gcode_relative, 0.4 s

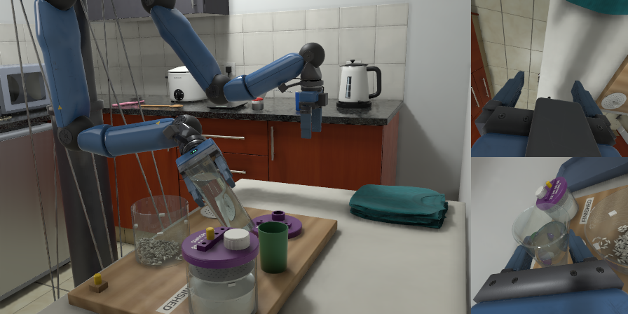R 559 -318 165, 66 -64 -40, -74 -46 -50, 64. L 597 229 184, 0 0 -100, 0 -100 0, 94. Base. Camera 996 -1082 456, -44 87 -25, 90 44 -4

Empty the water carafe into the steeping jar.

T1 G91 G1 X-2.2 Y-2.1 Z3.7 A4.6 B-7.2 C-0.3 S54.0
